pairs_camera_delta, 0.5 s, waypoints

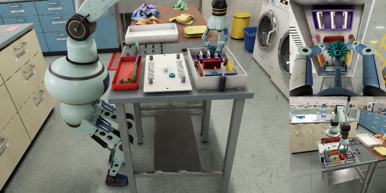R 332 -230 1079, 8 83 55, 84 24 -48, 52, tips 0 -34 146, 29 17 146, -30 18 146. Base. Camera 513, -7 -84 -54

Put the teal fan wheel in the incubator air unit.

position x=-15 y=+59 z=-60 rotation rx=-0.7 ry=+0.1 rz=-0.4 grip=-14 thumb thumb_x=+0 thumb_y=+9 thumb_z=-3 index index_x=-12 index_y=-6 index_z=-4 middle middle_x=+11 middle_y=-6 middle_z=-4 | base forward=-1 left=+0 turn_left=+0.0
